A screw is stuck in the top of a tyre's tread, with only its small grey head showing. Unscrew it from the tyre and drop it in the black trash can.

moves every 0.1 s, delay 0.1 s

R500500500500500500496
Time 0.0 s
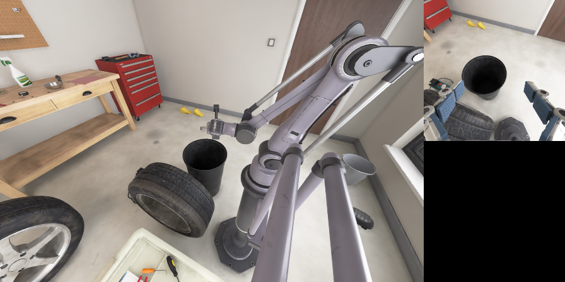C539 R503603400501561579600501498106

R498504499498503503500
R495511498496507507489
R491519496492513513500
R487526494489519518491
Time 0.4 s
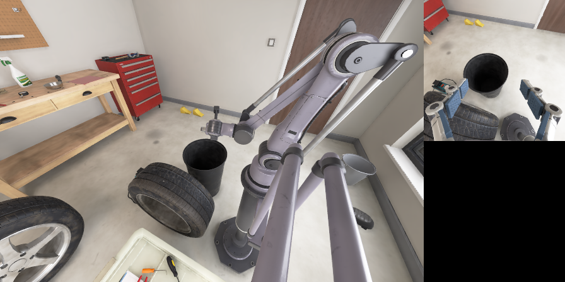C539 R502606400502563577600506493095

R484531493487523520500
R482533491485526522490
R480533490485528522500
R479532489485530520490
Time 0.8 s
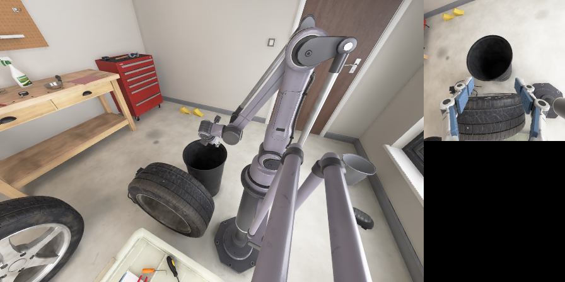C539 R495621396505580560581532452077

R478531488485531518500
R478529488485531517490
R477528489485532516500
R476526489484532515491
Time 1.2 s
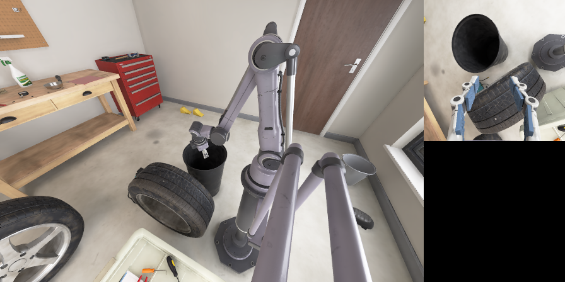C539 R485634391505592538539534414058

R475525489484532513500
R475524489484533511490
R474522489484533509500
R473521490484533508491
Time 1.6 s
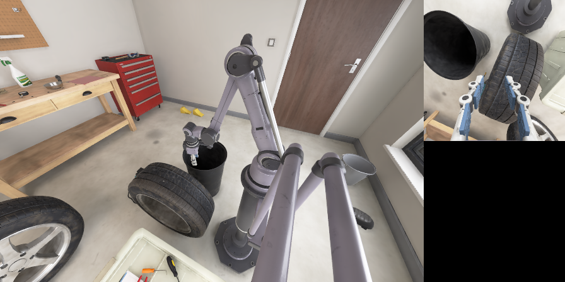C539 R473645386500599514486514402040

R473520491483534506500
R473518491482533505491
R472516493482533503500
R472515494482532502490
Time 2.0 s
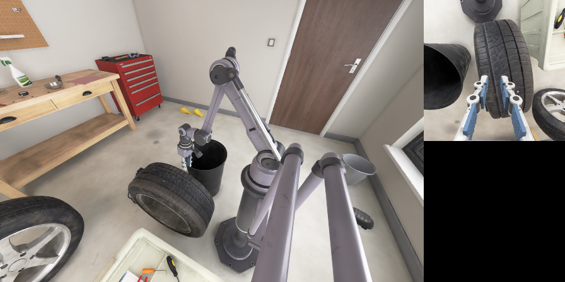C539 R461654381493599489440487421023

R472514495481532500500
R472513496481531499500
R471512499480530498500
R472510500479529496500
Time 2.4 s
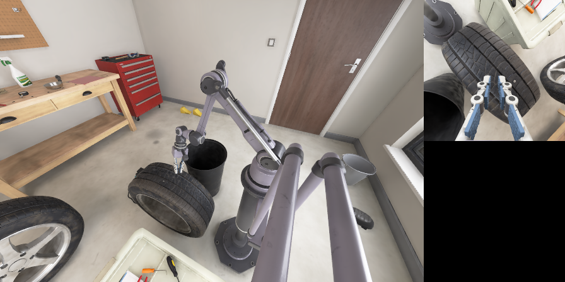C539 R450660380484594470413472459014

R473508501479529495500
R473507503478528494500
R475505505479525494500
R478504505480521494500
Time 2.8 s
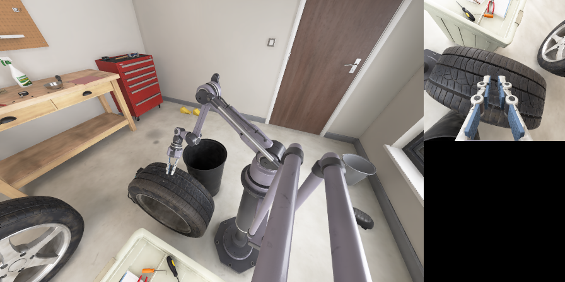C539 R437664380472581448404477515014

R484503504484516495500
R489501504489511496500
R493500503494506498500
hold
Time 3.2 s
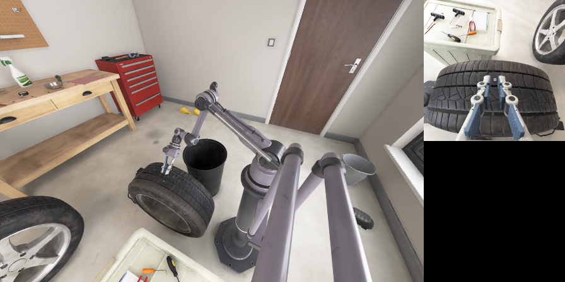C539 R430664382466571438408490539014

hold
R500502499500500500500
R497510494
R493518488
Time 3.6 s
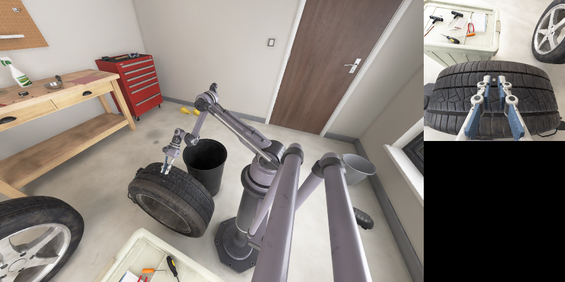C539 R430665382465570438409490540014

R492521487
R494520490
R496515494
R498510497
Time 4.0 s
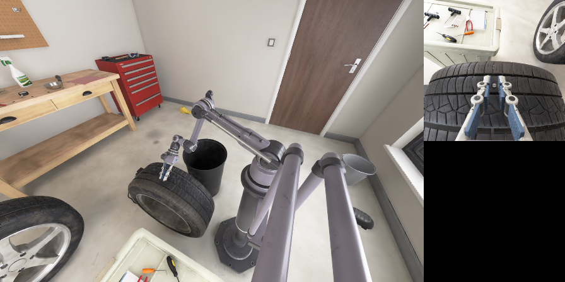C539 R427674377465570438409490540014

R499507499
R499506500
R499505500
R500504501
